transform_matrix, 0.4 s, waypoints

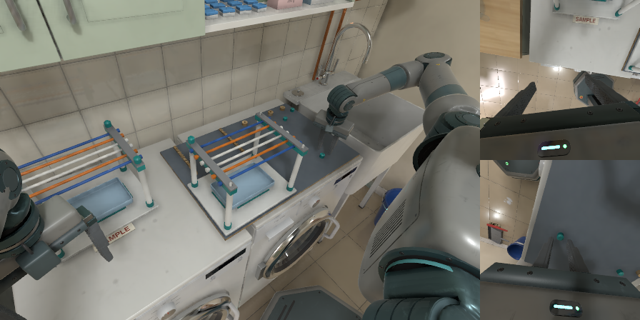R 364 -443 59, -1 -21 -98, 100 -4 0, 35. L 532 434 265, 0 0 -100, 0 -100 0, 128. Base. Camera 232 421 736, 37 -61 -70, -81 -58 7
right matrix: 0.042 0.999 -0.006 0.364 0.978 -0.042 -0.206 -0.443 -0.206 0.003 -0.979 0.059; gripper: 0.035
left matrix: 1.000 0.001 -0.002 0.532 0.001 -1.000 -0.001 0.434 -0.002 0.001 -1.000 0.265; gripper: 0.128
base: 0.000 0.000 0.000

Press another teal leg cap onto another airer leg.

right matrix: 0.042 0.999 -0.006 0.365 0.978 -0.042 -0.206 -0.442 -0.206 0.003 -0.979 0.059
left matrix: 1.000 0.002 -0.001 0.532 0.002 -1.000 -0.001 0.434 -0.001 0.001 -1.000 0.265
